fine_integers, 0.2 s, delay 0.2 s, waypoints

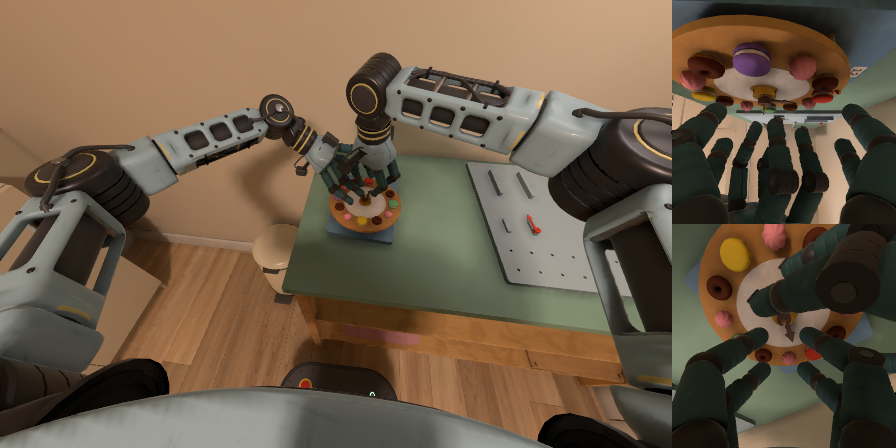R 532 -37 94, 14 -12 -98, 66 76 0, 26, tips 18 -21 131, 19 21 131, -19 21 131, -19 -21 131. L 542 2 92, -6 -80 -60, 100 -7 0, 100, tips 18 59 131, 19 -58 131, -19 -58 131, -19 58 131. Base. Camera 128 8 455, 60 6 -80, 11 -99 0
53190,-3653,9372,10394,27821,-936,2609,1840,-2096,13116,1857,2133,13124,-1857,2057,13093,-1857,-2087,13106,54246,194,9201,17298,16133,-8731,10016,1848,5859,13097,1857,-5776,13092,-1857,-5810,13117,-1857,5808,13120,0,0,0

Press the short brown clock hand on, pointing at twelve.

53153,-3621,9354,10393,27821,-940,2615,1863,-2104,13142,1857,2208,13048,-1857,2047,13016,-1857,-2177,13029,54112,-993,6914,17358,16072,-8730,10055,1848,5912,13047,1857,-5779,13087,-1857,-5816,13111,-1857,5777,13127,21,21,-6
